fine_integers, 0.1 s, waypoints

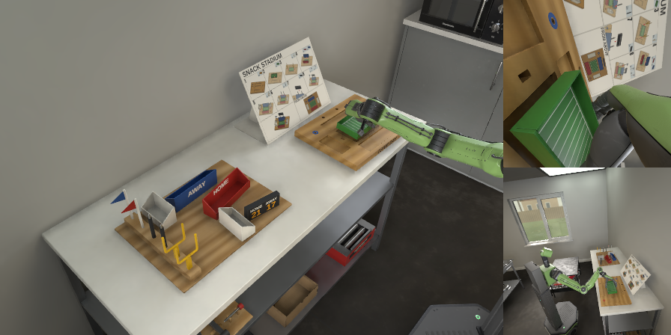R 418 -664 926, -49 -47 -73, 66 -75 5, 96, tips 15 -12 123, 21 103 125, 4 101 126, -13 100 122. Base. Camera 880 772 1917, -2 -76 -65, -100 2 0
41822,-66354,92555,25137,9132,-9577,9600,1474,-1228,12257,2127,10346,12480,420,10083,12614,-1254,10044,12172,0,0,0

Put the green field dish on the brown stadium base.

41859,-66350,91836,25164,9155,-9541,8449,1435,548,12579,2043,8779,12819,398,9907,12581,-1257,10028,12174,5,0,-3
